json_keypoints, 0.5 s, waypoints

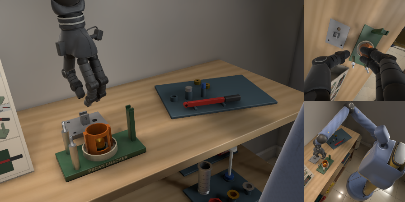R 609 316 159, 1 -2 -100, -93 -36 0, 28, tips 0 -24 175, 15 26 177, -15 27 177. Camera -75 464 481, 79 -40 -46, -47 -88 -4
{"arm": {"points": [607.2, 319.0, 279.1, 631.1, 325.1, 159.2, 586.4, 307.8, 159.0], "thumb": [0.0, -24.0, 174.7], "index": [15.2, 25.7, 176.9], "middle": [-15.2, 27.0, 177.3]}}

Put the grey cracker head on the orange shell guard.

{"arm": {"points": [653.8, 316.3, 264.7, 678.0, 301.4, 144.9, 628.1, 326.2, 144.7], "thumb": [0.0, -30.1, 176.8], "index": [15.2, 28.6, 178.4], "middle": [-15.2, 28.5, 178.6]}}
